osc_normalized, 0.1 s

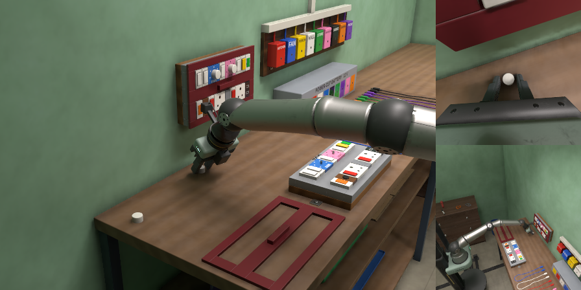R 888 42 18, 57 -15 -81, -26 -97 0, 33. Base. Camera 199 909 546, 55 -74 -39, -81 -59 -1

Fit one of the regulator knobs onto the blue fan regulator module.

[0.000, 0.000, 0.000, 0.000, 0.000, 0.000, 1.00, 0.000, 0.000, 0.000]
